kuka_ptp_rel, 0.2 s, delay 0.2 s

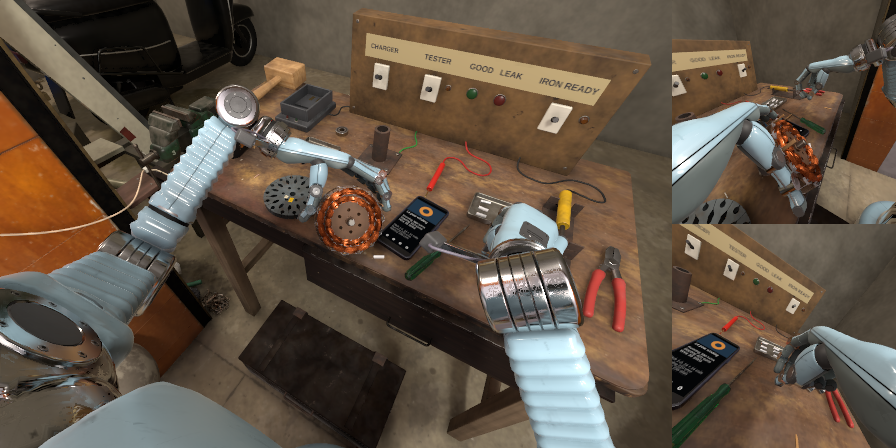R joints 34 14 -32 128 -17 -99 52, 539 -36 824, 16 13 -98, 97 -20 13, 4, tips 17 79 125, 25 99 126, 7 100 126, -9 63 67, -21 61 59. L joints 27 43 11 94 94 -93 -16, 487 210 823, -45 -37 -81, -66 75 3, 108, tips 16 -13 121, 25 -165 121, 7 -165 122, -11 -166 117, -28 -163 96. Torso joints 273. Camera 156 39 1224, 56 32 -76, 50 -87 0

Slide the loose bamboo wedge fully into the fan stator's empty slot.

R: PTP_REL {A1 0.83, A2 2.85, A3 2.69, A4 -0.12, A5 8.10, A6 0.21, A7 -6.20}
R: GRIP(12.8)
